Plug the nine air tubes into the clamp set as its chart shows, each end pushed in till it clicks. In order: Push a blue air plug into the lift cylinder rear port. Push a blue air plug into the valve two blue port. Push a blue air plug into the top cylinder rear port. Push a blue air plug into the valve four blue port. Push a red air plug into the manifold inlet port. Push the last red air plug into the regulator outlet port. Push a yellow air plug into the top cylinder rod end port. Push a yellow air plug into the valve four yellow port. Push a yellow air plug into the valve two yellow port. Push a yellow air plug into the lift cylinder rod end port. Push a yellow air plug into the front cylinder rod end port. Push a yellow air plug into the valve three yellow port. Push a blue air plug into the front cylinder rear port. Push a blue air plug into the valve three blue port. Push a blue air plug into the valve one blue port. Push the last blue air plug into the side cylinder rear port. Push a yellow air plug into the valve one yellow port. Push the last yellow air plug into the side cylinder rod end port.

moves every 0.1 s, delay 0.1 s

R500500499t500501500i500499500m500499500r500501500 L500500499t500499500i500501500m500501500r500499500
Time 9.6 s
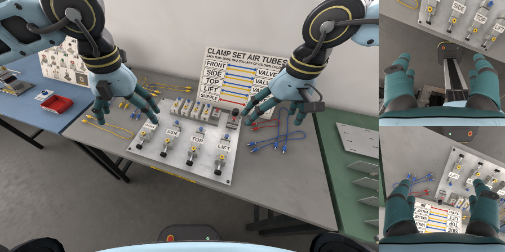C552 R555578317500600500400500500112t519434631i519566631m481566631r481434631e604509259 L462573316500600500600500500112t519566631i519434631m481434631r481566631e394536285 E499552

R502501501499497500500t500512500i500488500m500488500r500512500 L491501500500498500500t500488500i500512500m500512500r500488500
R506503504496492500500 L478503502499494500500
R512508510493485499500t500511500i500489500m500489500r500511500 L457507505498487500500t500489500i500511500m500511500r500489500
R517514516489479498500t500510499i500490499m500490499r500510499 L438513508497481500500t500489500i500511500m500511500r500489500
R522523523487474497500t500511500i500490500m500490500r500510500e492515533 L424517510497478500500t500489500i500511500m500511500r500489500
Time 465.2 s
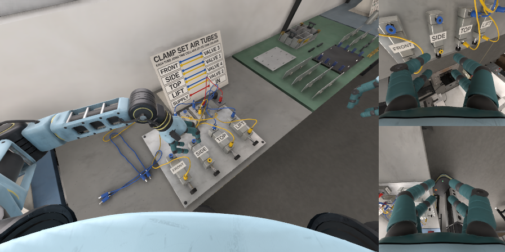C558 R639596325488599492553500415025t519480631i519521631m481520631r481479631e622549256 L501621314557582500577447536041t519529631i519472631m481472631r481528631e398584286 E502557

L487500568547524488500e497520481
L478502568550521493500e496520480
L469504566551517499500e496518479
L461507563551514504500e497517479
L456509557549511509500e497515479
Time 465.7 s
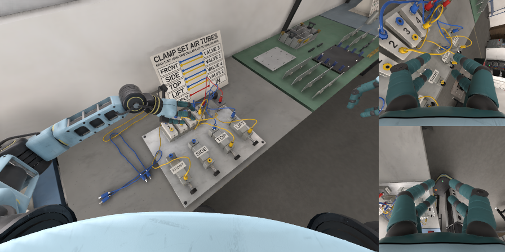C558 R639596325488599492553500415025t519480631i519521631m481520631r481479631e622549256 L495621343572564527570435469041t519529631i519472631m481472631r481528631e396591278 E502557

L452512551545509512500e497514481
L451513543540506515500e498512482
L453513536535505516500e498511484
L458511528529503515500e499508486
L464510521523502514500e499507489
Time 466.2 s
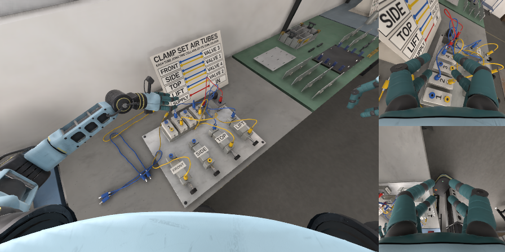C558 R639596325488599492553500415025t519480631i519521631m481520631r481479631e623549256 L477625364567552553570478433041t519529631i519472631m481472631r481528631e395596271 E502557

L472507514517501511500e499505492
L482505508510500507500
hold
L496501501502499501500
hold
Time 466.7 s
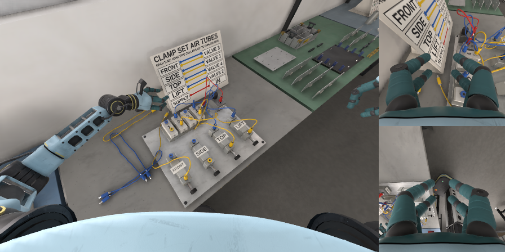C558 R639596325488599492553500415025t519480631i519521631m481520631r481479631e623549256 L468627369562549561571499429041t519529631i519472631m481472631r481528631e395597269 E502557

hold
hold
L499511498
L499524498
L500539498
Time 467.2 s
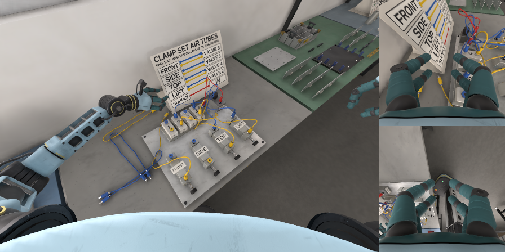C558 R639596325488599492553500415025t519480631i519521631m481520631r481479631e623549256 L468628369562548562571500430041t519529631i519472631m481472631r481528631e395597269 E502557

L500546498
L499544498
L499535498
L498521499
hold
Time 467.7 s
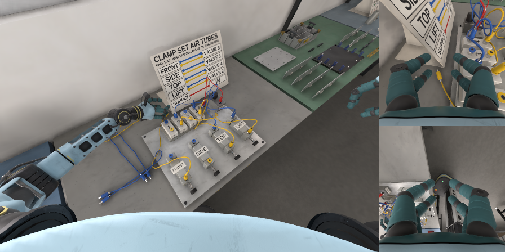C558 R639596325488599492553500415025t519480631i519521631m481520631r481479631e623549256 L468645369562548562571500430041t519529631i519472631m481472631r481528631e399601268 E502557

hold
L499500499
hold
hold
L495510502500498500500t500497499i500503499m500504499r500496499
L492521505500496500500t500489497i500515496m500515496r500485496
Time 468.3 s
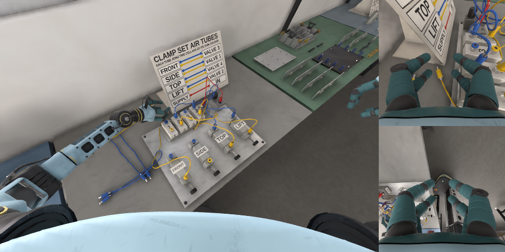C558 R639596325488599492553500415025t519480631i519521631m481520631r481479631e623549256 L468647369562549562571500430041t519529631i519472631m481472631r481528631e400602269 E502557

L492528504t500496499i500505499m500505499r500494499
L495528502t500489497i500516496m500516496r500484495
L497524499t500503502i500495502m500495502r500506502
L500520498i500495502r500510502
L499512498t500506502r500511503
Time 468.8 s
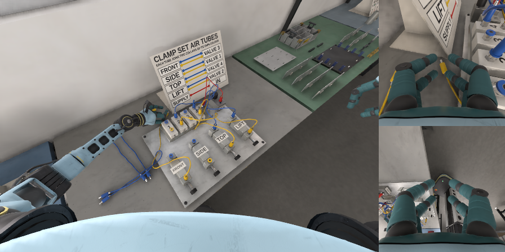C558 R639596325488599492553500415025t519480631i519521631m481520631r481479631e623549256 L466658371560549564573500432022t519520630i519482629m481483629r481517629e404605269 E502557

L500508498
Lr500506501
Lr500506501
Lt500495500i500504500m500504500r500497500
Lr500496500
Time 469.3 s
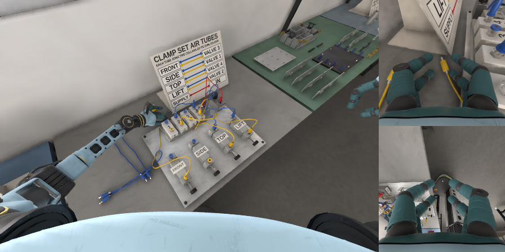C558 R639596325488599492553500415025t519480631i519521631m481520631r481479631e623549256 L465660371560549564573499432032t519525631i519476631m481476631r481524631e406606269 E502557

Lt500495500i500504500m500505500r500495500
Lt500498499i500503499m500503499r500496499
Lt500492497i500512496m500512496r500488495
Lt500487495i500520492m500520492r500481492
Lt500488496i500518493
